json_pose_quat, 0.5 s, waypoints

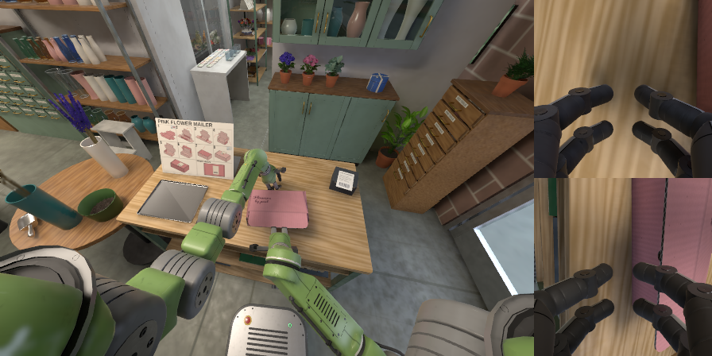R 366 -11 124, 57 3 -82, 82 4 57, 17, tips 18 -16 146, 18 17 147, -18 17 147, -18 -17 147. L 694 11 46, 26 -36 -90, -96 -4 -26, 17, tips 19 17 147, 18 -16 146, -18 -17 146, -18 17 147. Base. Camera 110 7 769, 65 6 -76, 9 -100 0
{"right": {"position": [0.366, -0.011, 0.124], "rotation": [0.206, 0.658, 0.690, 0.218], "gripper": 0.017, "thumb": [0.018, -0.016, 0.146], "index": [0.018, 0.017, 0.147], "middle": [-0.018, 0.017, 0.147], "ring": [-0.018, -0.017, 0.147]}, "left": {"position": [0.694, 0.011, 0.046], "rotation": [0.036, 0.687, -0.691, 0.224], "gripper": 0.017, "thumb": [0.019, 0.017, 0.147], "index": [0.018, -0.016, 0.146], "middle": [-0.018, -0.017, 0.146], "ring": [-0.018, 0.017, 0.147]}, "base": [0.000, 0.000, 0.000]}

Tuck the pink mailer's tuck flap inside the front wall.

{"right": {"position": [0.398, -0.010, 0.111], "index": [0.018, 0.016, 0.147]}, "left": {"position": [0.694, 0.011, 0.048], "gripper": 0.018, "thumb": [0.019, 0.017, 0.146]}}
